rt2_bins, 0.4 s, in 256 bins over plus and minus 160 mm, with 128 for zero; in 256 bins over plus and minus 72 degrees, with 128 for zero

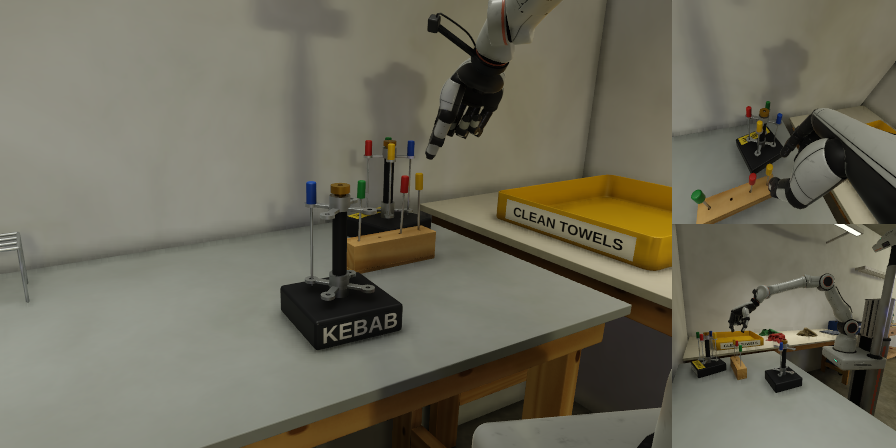R 827 29 240, 10 36 -93, 94 -33 -3, 25, tips 21 35 177, 22 99 178, 9 62 105, -14 57 94, -31 56 84. Camera -236 371 417, 95 -13 -30, -14 -99 1

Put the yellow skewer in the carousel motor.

0 136 124 120 128 128 127 210 128 128 128 128 128 128 128 128 128 128 128 128 128 128 128
